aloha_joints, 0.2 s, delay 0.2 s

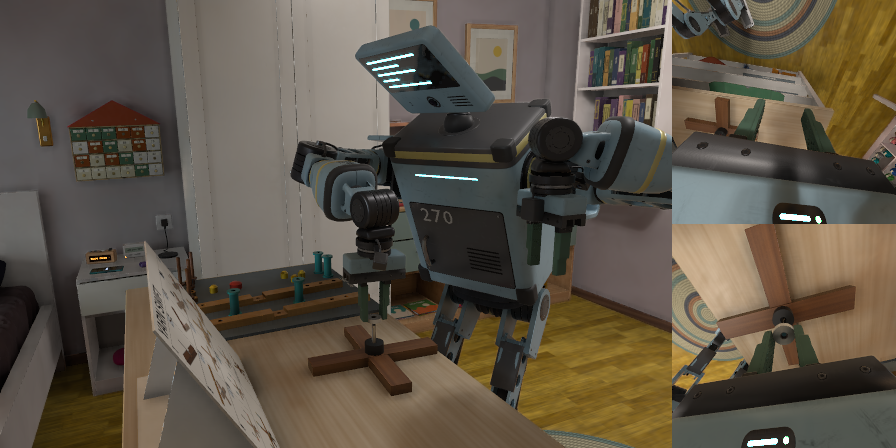R joints 123 -1 -105 74 -78 79 13, 507 57 100, 0 -2 -100, 86 -51 1, 28. L joints 119 72 -74 125 -77 105 -153, 379 331 223, 1 0 -100, 49 87 0, 52. Torso joints 429. Base. Camera 1213 634 482, -71 -67 -22, -68 73 -3
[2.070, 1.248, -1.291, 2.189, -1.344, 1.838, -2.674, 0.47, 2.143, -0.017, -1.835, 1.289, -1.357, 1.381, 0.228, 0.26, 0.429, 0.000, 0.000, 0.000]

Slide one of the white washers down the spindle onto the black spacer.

[2.070, 1.248, -1.291, 2.189, -1.344, 1.838, -2.674, 0.47, 2.137, -0.021, -1.838, 1.284, -1.362, 1.377, 0.228, 0.17, 0.429, 0.000, 0.000, 0.000]
